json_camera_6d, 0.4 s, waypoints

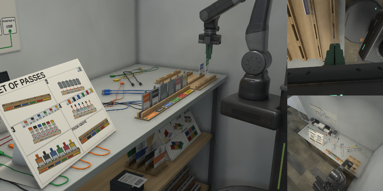R 350 -208 1818, -1 95 32, 88 16 -45, 1. Base. Camera 1413, 0 -95 -31
{"arm": {"position": [0.350, -0.208, 1.818], "rotation": [0.476, -0.277, 0.835, 0.880, 0.158, -0.449], "gripper": 0.001}, "base": [0.000, 0.000, 0.000]}

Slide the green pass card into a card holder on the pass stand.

{"arm": {"position": [0.269, -0.206, 1.691], "rotation": [0.377, -0.276, 0.884, 0.925, 0.156, -0.346], "gripper": 0.000}, "base": [0.000, 0.000, 0.000]}
